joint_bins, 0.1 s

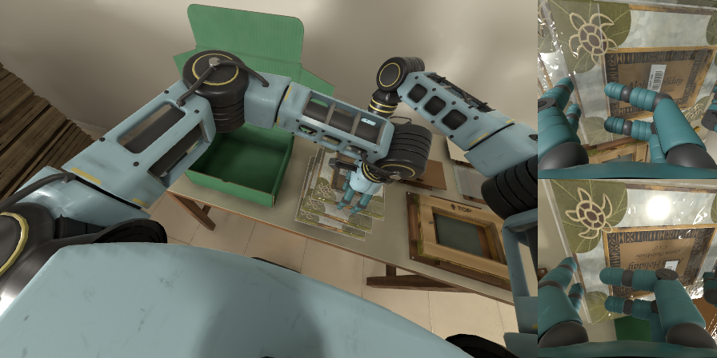R joints 84 21 -85 63 94 -101 -137, 526 -130 102, -27 0 -96, -96 2 27, 32, tips 19 -65 129, 19 -17 103, -19 -17 103, -19 -66 129. L joints 94 -7 -99 87 -101 82 94, 412 -128 102, 26 -1 -96, 96 -2 26, 36, tips 19 -16 115, 19 -68 128, -19 -68 128, -19 -17 103. Torso joints 678. Base. Camera 119 19 541, 47 16 -87, 31 -95 0

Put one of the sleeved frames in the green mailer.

131 128 130 129 129 124 129 38 128 128 128 128 128 128 128 128 128 128 128 128 131 129 131 128 131 131 127 48 128 128 128 128 128 128 128 128 128 128 128 128 128 128 128 128
